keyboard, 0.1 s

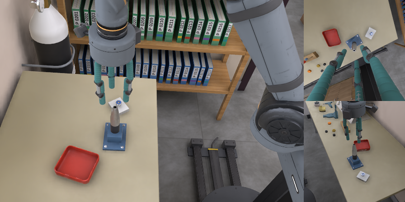R -46 579 516, 1 100 0, -21 0 98, 54. Camera 781, 7 76 65, 100 -10 0

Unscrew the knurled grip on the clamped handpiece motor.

> d2 f10 s1 e4 x8
